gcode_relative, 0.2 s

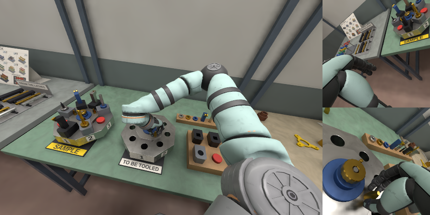R 409 -249 952, 0 0 -100, -5 -100 0, 14, tips 13 26 105, 20 53 105, 5 53 105. L 270 330 1201, 0 0 -100, -100 0 0, 81, tips 13 10 103, 18 -89 104, 3 -90 105. Base. Head -36 31. Camera 140 -52 1368, 62 -50 -61, -58 -81 8

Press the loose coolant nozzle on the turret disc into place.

T1 G91 G1 X0.5 Y-0.5 Z-1.2 A0.0 B0.0 C0.0 S7.6
T1 M100 (thumb) 0.5 2.9 -1.4
T1 M100 (index) -0.9 -0.1 -0.9
